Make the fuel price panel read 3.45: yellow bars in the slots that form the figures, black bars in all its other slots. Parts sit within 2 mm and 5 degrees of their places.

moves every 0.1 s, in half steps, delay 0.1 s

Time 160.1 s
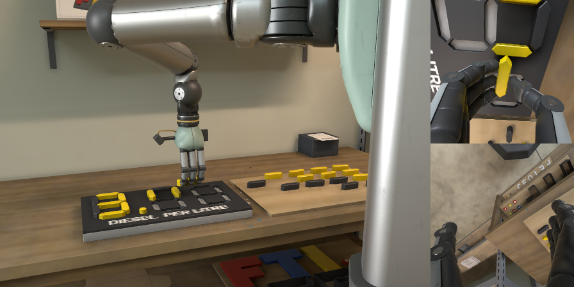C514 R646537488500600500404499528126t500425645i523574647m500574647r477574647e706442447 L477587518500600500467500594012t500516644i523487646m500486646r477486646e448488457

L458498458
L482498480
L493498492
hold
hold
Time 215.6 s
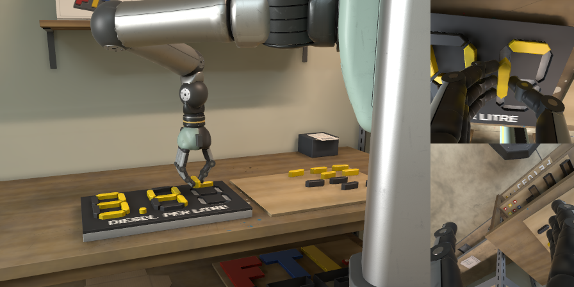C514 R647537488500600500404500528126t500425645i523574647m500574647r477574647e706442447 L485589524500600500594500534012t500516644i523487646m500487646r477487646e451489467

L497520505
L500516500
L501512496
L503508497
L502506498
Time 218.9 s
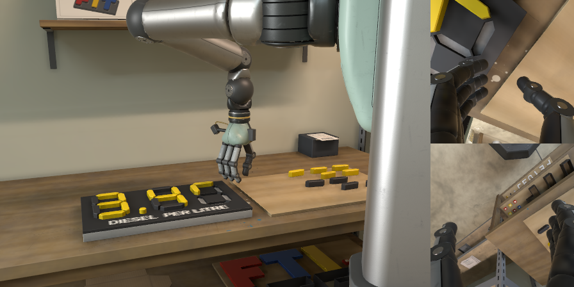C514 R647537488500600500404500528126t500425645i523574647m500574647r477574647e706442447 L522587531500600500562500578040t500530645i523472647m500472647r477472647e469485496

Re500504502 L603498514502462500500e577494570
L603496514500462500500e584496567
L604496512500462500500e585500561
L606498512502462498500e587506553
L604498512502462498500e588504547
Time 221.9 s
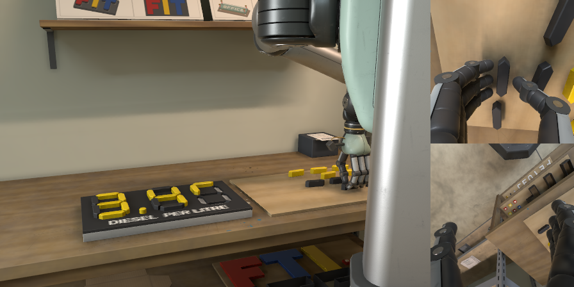C514 R647537488499600500404499528126t500425645i523574647m500574647r477574647e706442447 L600598543499600500463500593020t500521645i523483647m500483647r477483647e537494523

Lt500495500i500506500m500506500r500506500
Lt500500499i500501500m500501500r500502500
Lt500497498i500504498m500504498r500504498
L498496498500498500500t500493497i500504498m500505498r500505498
L497476497502496500500t500490496i500505498m500505498r500505498
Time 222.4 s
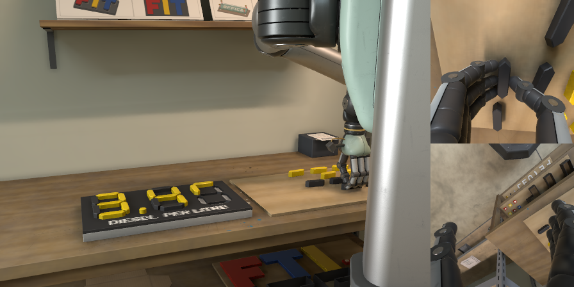C514 R647537488499600500404499528126t500425645i523574647m500574647r477574647e706442447 L600598542499600500462500593012t500517645i523487646m500487646r477488647e537494523

L492454498502490500500i500504499
L474452497500478498500e471470504
Re500500502 L454462494500470500500t500491497r500505498e457462501
L432472492500464500500e439472499
L420482491500464500500e425488496
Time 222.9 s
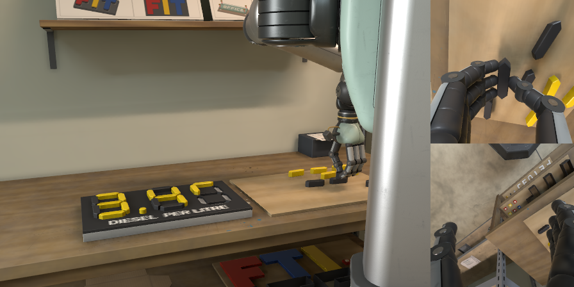C514 R647537487499600500404499528126t500425645i523574647m500574647r477574647e706442447 L588588541500600501441499581012t500516644i523487647m500487647r477488647e527486523

L412490489498464500500e418498491
L412494489498464500500e419500485
L414500490500462500500e422506481
L414500490500462500500e423502477
L416498490500464500500
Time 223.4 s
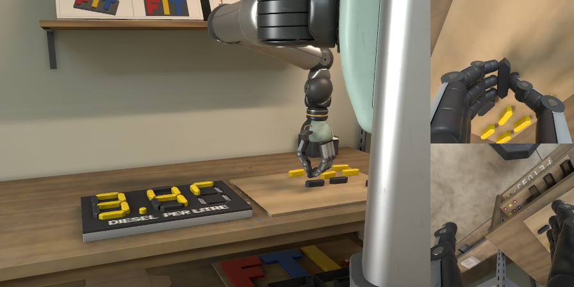C514 R647537488499600500404499528126t500425645i523574647m500574647r477574647e706442447 L567587539500600500419500558012t500516644i523487647m500487647r477488647e504486518

L412498489500464502500
L414498490500464502500
L418498491500464500500
L416498490500464500500
L414498490500464502500
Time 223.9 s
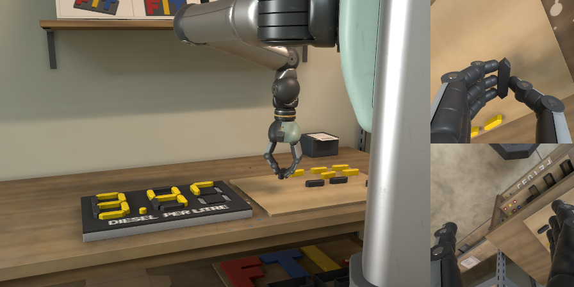C514 R647537488499600500404499528126t500425645i523574647m500574647r477574647e706442447 L544587537500600500404500527012t500516644i523487647m500487647r477488647e484487508

L417498488500464502500
L417498488500464500500
L415498488500462500500
L414498490500462500500e450498448
L418498491500464500500e457496452
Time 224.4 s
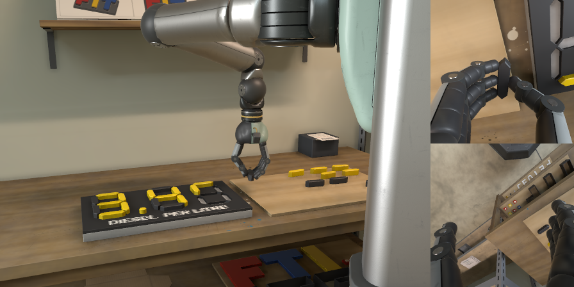C514 R647537488500600500404499528126t500425645i523574647m500574647r477574647e706442447 L518587535500600500401500489012t500516644i523487647m500487647r477488647e468488494

L421498489500466502500
L437498491502468502500
L456498495502472500500
L478498497500482500500
hold
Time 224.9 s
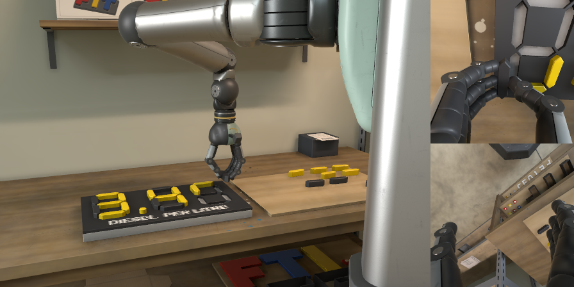C514 R647537488500600500404500528126t500425645i523574647m500574647r477574647e706442447 L505587533500600500406500467012t500516644i523487647m500487647r477488647e460488484

hold
hold
hold
hold
L503496497
L503496495i500505498
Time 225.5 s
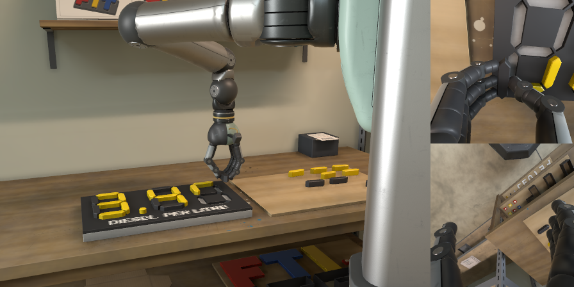C514 R647537488500600500404500528126t500425645i523574647m500574647r477574647e706442447 L506587533500600499406500466012t500516644i523487647m500487647r477488647e460488484

hold
hold
hold
L489506496
L477514493500502500500
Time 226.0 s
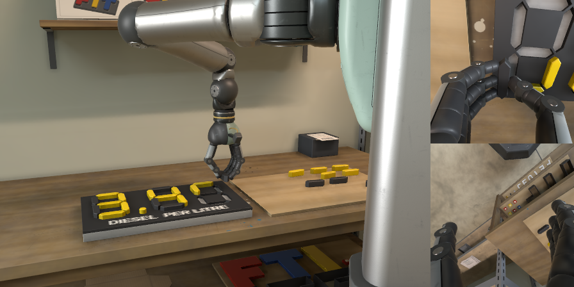C514 R647537488500600500404499528126t500425645i523574647m500574647r477574647e706442447 L505588533500600499406500467012t500516644i523487646m500487647r477488647e460488484

L479518493500504500500
L489518496
L498516498
L501516496
L503512497
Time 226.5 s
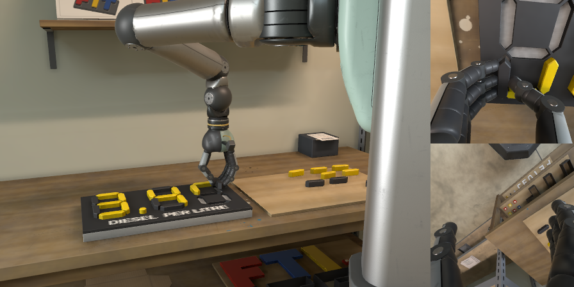C514 R647537488500600500404500528126t500425645i523574647m500574647r477574647e706442447 L502593532500600499405499468012t500516644i523487646m500487647r477488647e459489483

L501508496
L501504496
hold
hold
Lt500493498i500504499m500503499r500503499
Lt500498500i500501500m500501500r500501500
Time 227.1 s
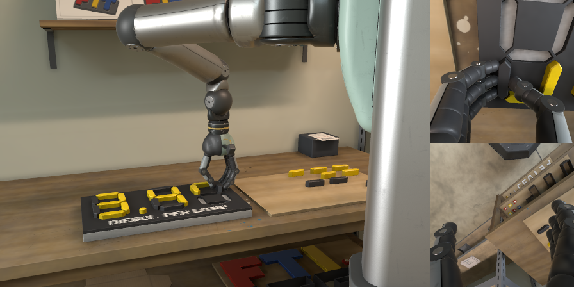C514 R647537488500600500404500528126t500425645i523574647m500574647r477574647e706442447 L502594532500600500405500468012t500517644i523487646m500487646r477488646e460490483

Lt500501500i500499500m500499500r500499500
hold
Li500499500m500499500r500499500
Lt500501500i500499500m500498500r500498500
Lt500503500i500496500m500496500r500496500
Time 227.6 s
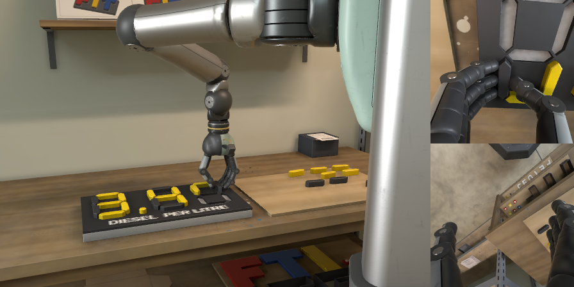C514 R647537488500600500404500528126t500425645i523574647m500574647r477574647e706442447 L502594532500600499405500468015t500519645i523486647m500486646r477487646e460490483

L502496498t500508500i500490500m500490500r500489500
L502478498500504500500t500513500i500485500m500485500r500484500
L508458502500510500500i500489500
L527460510500522500500t500506500m500493500r500493500
L549474519500532500500m500498500
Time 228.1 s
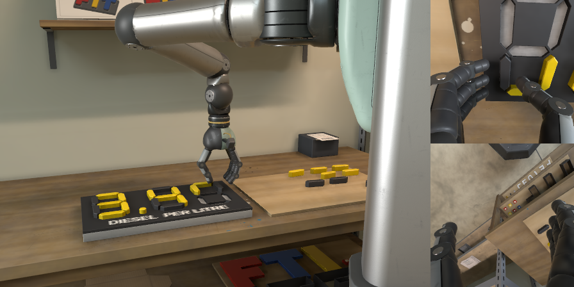C514 R646537487500600500404500528126t500425645i523574647m500574647r477574647e706442447 L506588534500600500402500480041t500530645i523472647m500472646r477471646e460488484

L570486527500536500500e541490558
L583492532500536500500t500499500r500501500e553488569
L591494536500538500500
L589496533500538500500
L591498534500538500500
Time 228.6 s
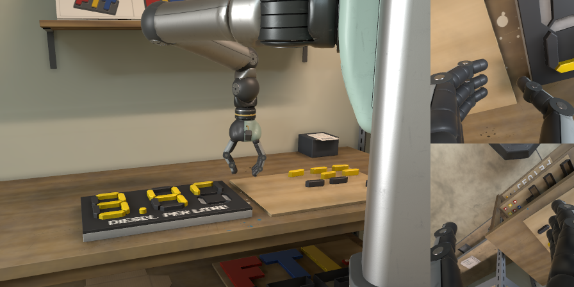C514 R647537488500600500404500528126t500425645i523574647m500574647r477574647e706442447 L526587542500600499401500512040t500530645i523472647m500472646r477472646e474486500

L589498533502538500500
L591498536502538498500
L589498535500536498500
L592498536500538500500e589494552
L589498533500538500500
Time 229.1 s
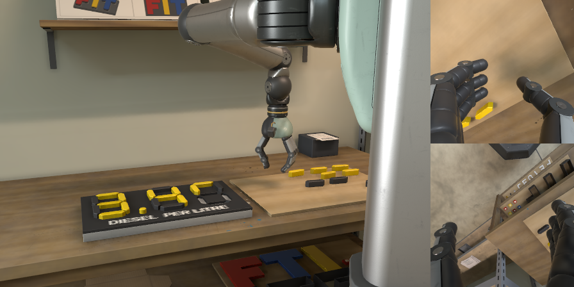C514 R647537488500600500404500528126t500425645i523574647m500574647r477574647e706442447 L550587552500600499411500545040t500530645i523472647m500472646r477472646e495486515

L591496534500538500500
L589498533500538500500
L587498535502538498500
L587500535502536498500
L587506533500536500500
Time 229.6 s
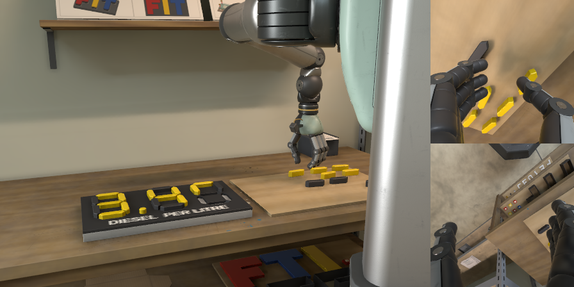C514 R647537488500600500404500528126t500425645i523574647m500574647r477574647e706442447 L575587563500600500433500574040t500530645i523472647m500472646r477472646e520486522

L585514533500538500500
L570520525502536498500
L547520518502528498500
L521512509502516500500
hold
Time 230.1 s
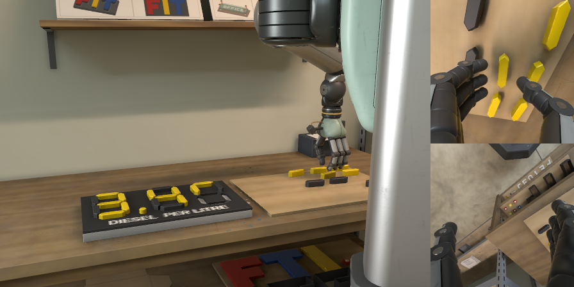C514 R647537488499600500404499528126t500425645i523574647m500574647r477574647e706442447 L591592569499600500456500590040t500530645i523472647m500472646r477472646e541489523

hold
L497498497500500498500
hold
L498502498t500498500i500502500m500501500r500501500
L501516496500498500500t500495500i500505500m500505500r500505500
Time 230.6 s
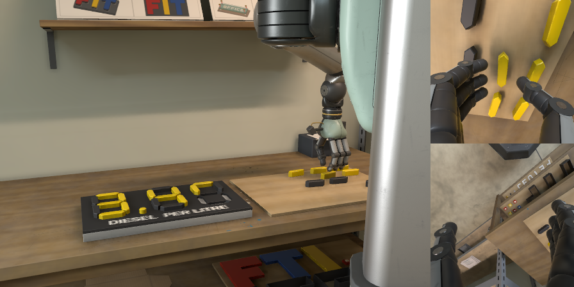C514 R647537488499600500404499528126t500425645i523574647m500574647r477574647e706442447 L591592569500600500456500590040t500529645i523472647m500472646r477472646e541490523

L499530496t500491500i500509500m500508500r500508500
L499530496500498500500t500489500i500511500m500511500r500511500
L498524498t500488500i500512500m500512500r500511500
L498512498t500492500i500507500m500508500
Lt500496499i500502500m500502500r500501500
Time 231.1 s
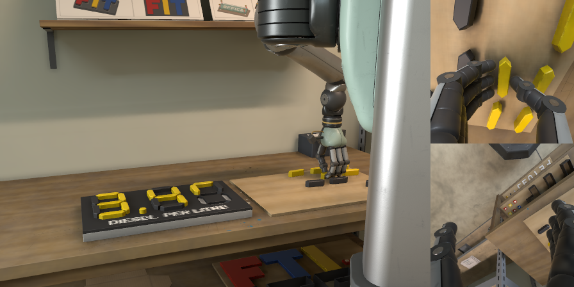C514 R647537488499600500404499528126t500425645i523574647m500574647r477574647e706442447 L591599569500600500455500589015t500517645i523485647m500485647r477485647e543494522

Lt500493497i500503499m500502499r500503499
Lt500490496i500505498m500504498r500504498
Lt500491497r500505498
L498494498i500506498m500505498r500505498
L497474497e502480502
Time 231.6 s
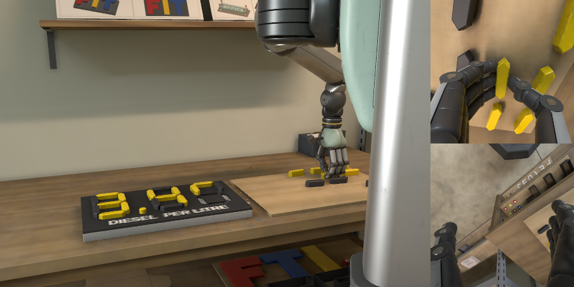C514 R647537488499600500404499528126t500425645i523574647m500574647r477574647e706442447 L591598569500600500455500589012t500515644i523486646m500485646r477485646e542494522

L491454494i500505498
L473452484
L451460473500502500500
L428472462500504500500
L414482455498504500500
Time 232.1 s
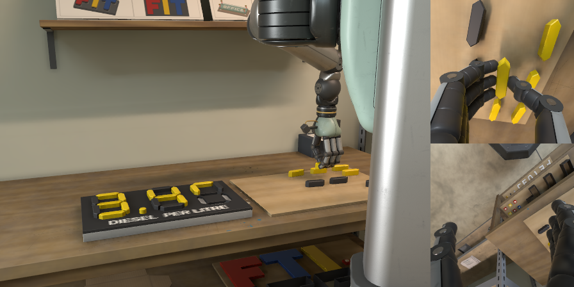C514 R647537488499600500404499528126t500425645i523574647m500574647r477574647e706442447 L579588563500600500457500590012t500515644i523486646m500485646r477485646e527485523

L408490452498504500500
L407496449500504500500
L408498450
L408498450500504502500
L410498452e419490466
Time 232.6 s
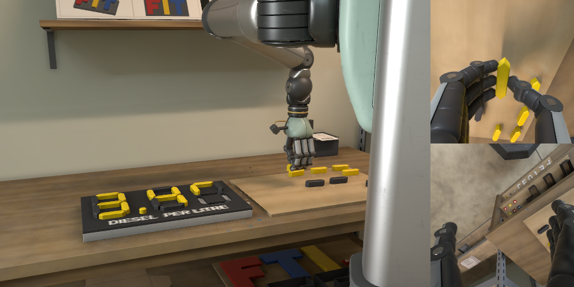C514 R647537488499600500404499528126t500425645i523574647m500574647r477574647e706442447 L554587550500600501460499592012t500515644i523486646m500485646r477485646e500483516

L412498453498504500500
L410498452
L408500450498502500500
L410498450500504500500
L408498450
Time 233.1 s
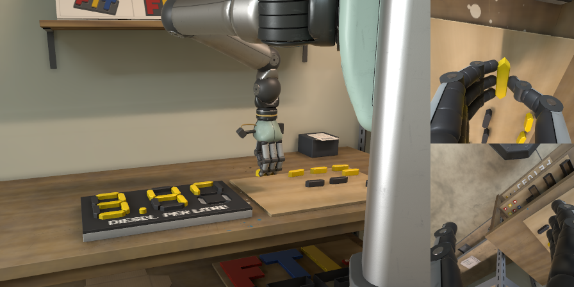C514 R647537488499600500404499528126t500425645i523574647m500574647r477574647e706442447 L531587538501600500462500593012t500515644i523486646m500485646r477485646e476482502

L410498450500504502500
L410498450
L410498452500504500500
L416498453500504500500
L433498461
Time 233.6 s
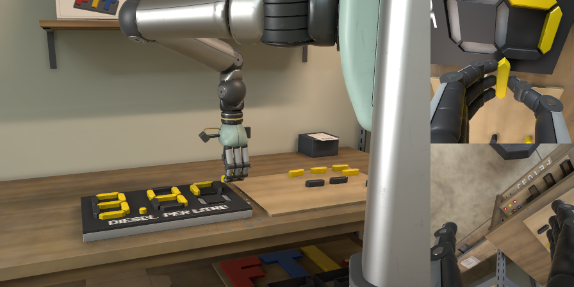C514 R647537488499600500404499528126t500425645i523574647m500574647r477574647e706442447 L507587526501600500466500594012t500515644i523486646m500485646r477485646e458486480

L453498472500502502500
L478498487
hold
L500498498
hold
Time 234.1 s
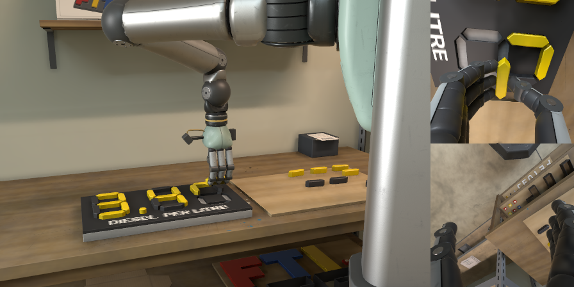C514 R647537488499600500404499528126t500425645i523574647m500574647r477574647e706442447 L501587522500600500466500594012t500515644i523486646m500485646r477485646e454487474

L499498496
L490504492500498500500
L478512489
L480518490500498500500
L491520494
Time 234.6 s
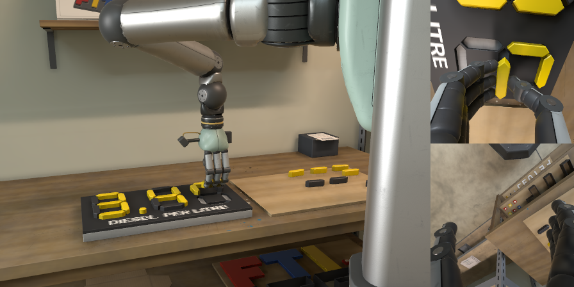C514 R647537488500600500404500528126t500425645i523574647m500574647r477574647e706442447 L497590521500600500465500594012t500515644i523486646m500485646r477485646e453488471

L499518496
L502514498
L500512498
L501508496
L501504496
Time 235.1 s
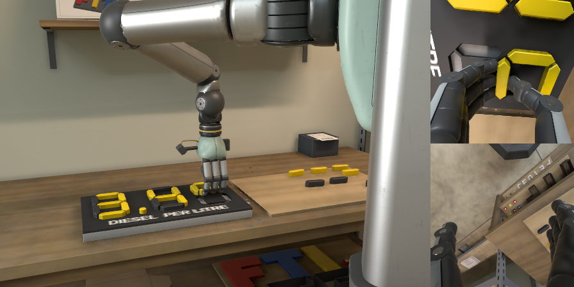C514 R647537488500600500404499528126t500425645i523574647m500574647r477574647e706442447 L496594521500600500465500594012t500515644i523486646m500485646r477485646e454489472

L499500496
hold
hold
L500500498t500494498i500503499m500503499r500504499
Lt500498500i500501500m500501500r500501500
Lt500501500i500499500m500499500r500499500
